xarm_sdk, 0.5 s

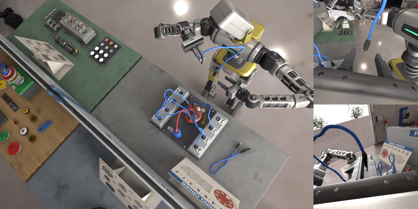R 348 -48 542, 41 90 -12, 91 -41 0, 10. L 299 79 347, -18 -96 -22, -95 23 -21, 50. Base. Camera 878 301 1539, -17 -34 -92, -64 75 -16
right.set_servo_cartesian([348.2, -48.1, 541.9, 178.5, -83.2, 67.1])
right.set_gripper_position(81)
left.set_servo_cartesian([298.8, 78.6, 347.0, -136.4, -72.5, -145.8])
left.set_gripper_position(383)
base.move(0.0, 0.0, 0.0)

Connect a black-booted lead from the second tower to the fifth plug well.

right.set_servo_cartesian([348.0, -47.8, 542.0, 178.9, -83.3, 66.7])
right.set_gripper_position(0)
left.set_servo_cartesian([294.4, 63.4, 350.2, -137.3, -70.4, -144.9])
